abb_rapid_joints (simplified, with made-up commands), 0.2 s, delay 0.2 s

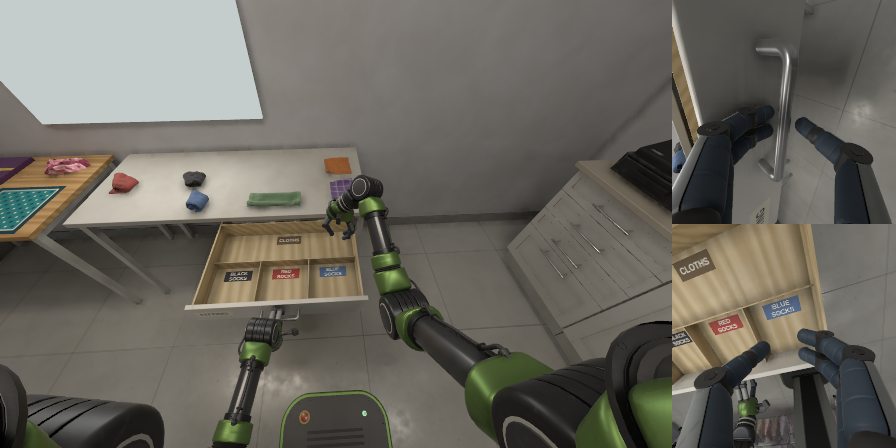R joints -11 32 85 39 -96 124, 642 -38 942, 1 5 -100, -20 -98 -5, 30, tips 0 -24 146, 12 23 147, -12 23 147. L joints -7 -21 107 -1 -81 7, 430 194 705, 70 1 -71, -71 0 -70, 23, tips 0 21 145, 12 -19 146, -12 -19 146. Torso joints 597. Base. Head -3 49. Camera 112 -3 1600, 66 -3 -75, -5 -100 0
T_ROB_R: MoveAbsJ [-10.6,32.0,85.0,39.4,-95.9,123.6], v10, fine, tool0;
T_ROB_R: g_MoveTo 29.9;
T_ROB_R: Set_thumb [0.0,-23.9,146.0];
T_ROB_R: Set_index [11.5,22.9,146.5];
T_ROB_R: Set_middle [-11.5,23.3,146.5];
T_ROB_L: MoveAbsJ [-6.8,-20.6,106.7,-0.8,-81.2,7.3], v10, fine, tool0;
T_ROB_L: g_MoveTo 22.8;
T_ROB_L: Set_thumb [0.0,21.0,144.8];
T_ROB_L: Set_index [11.5,-18.8,146.0];
T_ROB_L: Set_middle [-11.5,-18.8,145.7];
Set_torso [596.9];
Set_base [0.0,0.0,0.0];
Set_head [-2.8,48.7];

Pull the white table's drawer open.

T_ROB_R: MoveAbsJ [-10.6,32.0,84.9,39.4,-95.9,123.6], v10, fine, tool0;
T_ROB_R: g_MoveTo 30.1;
T_ROB_R: Set_thumb [0.0,-23.8,146.0];
T_ROB_R: Set_index [11.5,23.4,146.5];
T_ROB_R: Set_middle [-11.5,23.6,146.3];
T_ROB_L: MoveAbsJ [-6.8,-20.8,106.8,-0.8,-80.6,7.3], v10, fine, tool0;
T_ROB_L: g_MoveTo 35.8;
T_ROB_L: Set_thumb [0.0,25.8,145.0];
T_ROB_L: Set_index [11.5,-26.4,146.9];
T_ROB_L: Set_middle [-11.5,-26.4,146.8];
Set_base [0.1,0.0,0.0];
Set_head [-2.9,48.8];
